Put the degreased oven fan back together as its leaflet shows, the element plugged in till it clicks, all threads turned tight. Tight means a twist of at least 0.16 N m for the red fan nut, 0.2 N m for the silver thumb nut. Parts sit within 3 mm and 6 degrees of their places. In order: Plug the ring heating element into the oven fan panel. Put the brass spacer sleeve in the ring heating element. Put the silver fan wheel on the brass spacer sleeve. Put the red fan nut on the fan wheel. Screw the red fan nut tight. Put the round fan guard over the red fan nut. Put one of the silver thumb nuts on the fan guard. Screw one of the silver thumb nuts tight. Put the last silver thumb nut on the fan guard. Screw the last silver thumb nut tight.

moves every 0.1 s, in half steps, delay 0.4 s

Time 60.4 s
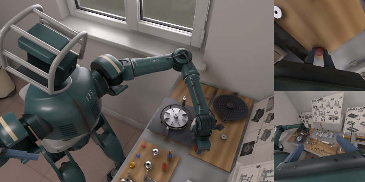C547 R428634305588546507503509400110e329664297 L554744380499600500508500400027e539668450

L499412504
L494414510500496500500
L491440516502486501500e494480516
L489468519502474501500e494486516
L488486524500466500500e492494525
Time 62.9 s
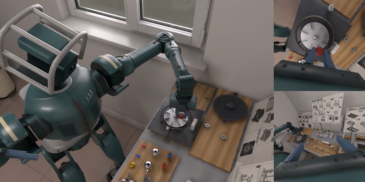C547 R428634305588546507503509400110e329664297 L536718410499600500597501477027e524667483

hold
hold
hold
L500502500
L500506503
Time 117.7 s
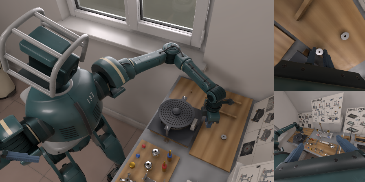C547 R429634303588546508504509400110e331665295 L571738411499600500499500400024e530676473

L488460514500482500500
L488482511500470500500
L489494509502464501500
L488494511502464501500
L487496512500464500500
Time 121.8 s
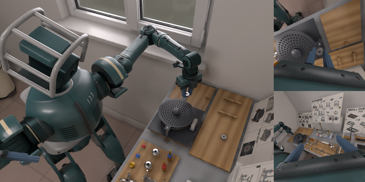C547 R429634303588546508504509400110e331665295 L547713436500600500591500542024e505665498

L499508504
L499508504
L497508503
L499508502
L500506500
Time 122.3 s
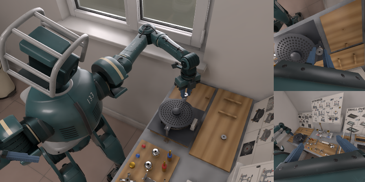C547 R429634303588546508504509400110e331665295 L546715438500600500591500542024e503665500

L500504500
L500504500
L500504500
L500506500
L500506500
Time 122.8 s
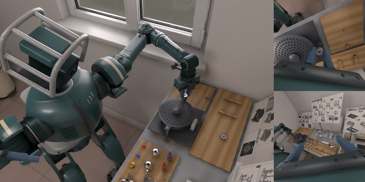C547 R429634303588546508504509400110e331665294 L545717438500600500591500542024e503665500

L500508500
L500508500
L500506500
hold
hold
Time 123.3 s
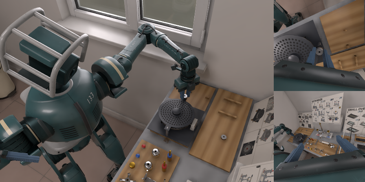C547 R429634303588546508504509400110e331665294 L545718438500600500591500542024e503664500

L500500500
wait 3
L500502500500546500500
L498504499500590500500
L498504499500608500500
L498504499502610501500e502506501
L498504499500612500500
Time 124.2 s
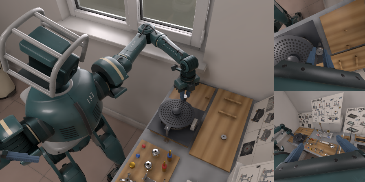C547 R429634303588546508504509401110e331665294 L545719438500600500591500542024e503664500

L498504499500612500500
L498504499500610500500
L498504499500610500500
L498504499500612500500e500506500
L498504499500612500500
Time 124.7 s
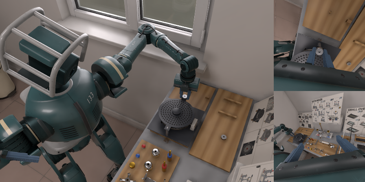C547 R429634303588546508504509400110e331664295 L545719438500600500589500453023e503665500

L498504499500612500500
L498504499500612500500
L498504499502610501500e502508501
L498504499502604501500
L498504499500568500500
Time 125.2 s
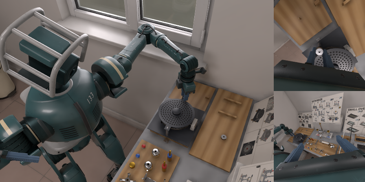C547 R429634303588546508504509401110e331665295 L545719438500600500508500400023e502665500

hold
hold
hold
L500500500
hold
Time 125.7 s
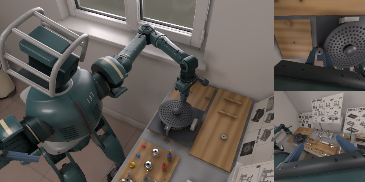C547 R429634303588546508504509400110e331664295 L545719439500600500428500430023e502666500

hold
hold
L500500500500500500510
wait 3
L500500500500484500500
L498502499500442500500
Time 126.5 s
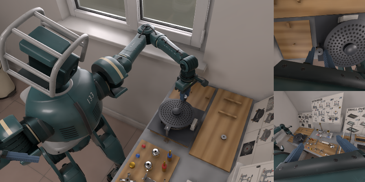C547 R429634303588546508504509401110e331664295 L545719439500600500427499432033e502666500

L498502499500404500500
L498502499500390500500
L500502500500388500500e501500498
L500500500500388500500
L500500500500388500500
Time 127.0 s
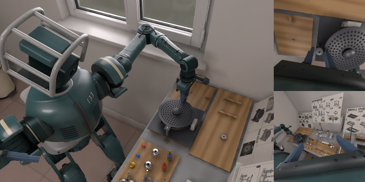C547 R429634303588546508504509400110e331664295 L545719439500600500449500414033e502665500

L500500500500388500500e502504501
L500500500500388500500
L501498498498388499500
L500500500500388500500
L500500500500388500500
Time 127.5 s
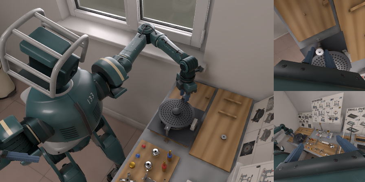C547 R429634303588546508504509400110e331665294 L545720438500600500547500412033e502664500

L500500500500388500500
L500500500500388500500e499502502
L500500500499388502500
L500500500500386500500
L500498500500386500500
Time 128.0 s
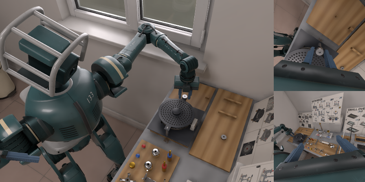C547 R429634303588546508504509400110e330664295 L545720438500600500600500494033e502664500

L500500500500388500500e499500502
L502500501500388500500
L500500500500388500500
L500500500498388499500e499504502
L500500500498388499500
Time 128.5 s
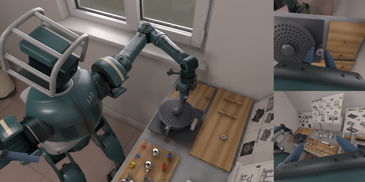C547 R429634303588546508504509400110e331665294 L545719438499600500556500583033e503663500

L500500500500388500500
L500500500500388500500
L501498498500388500500
L500500500500388500500
L500500500500388500500e500502500
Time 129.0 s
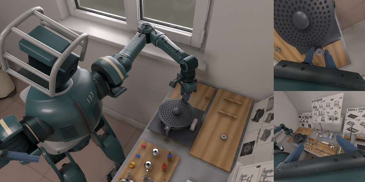C547 R429634303588546508504509400110e331664295 L545719438500600500458500591033e502664500

L500500500500388500500
L500498500498404499500
L500500500498446499500
hold
hold
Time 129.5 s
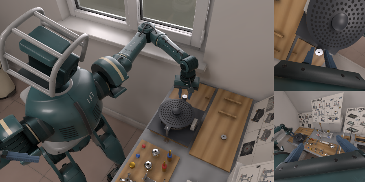C547 R429634303588546508504509401110e331664295 L545719438499600500401499511033e503663500

L500500500500502500481
hold
hold
hold
L498500499502516501500
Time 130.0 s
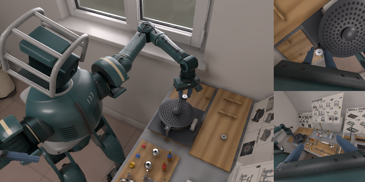C547 R429634303588546508504509400110e331665295 L545719438500600499403500477033e502662500

L498500499502558501500
L498500499500596500500e500504500
L498500499499612502500
L498500499500612500500
L498500499500612500500e500504500
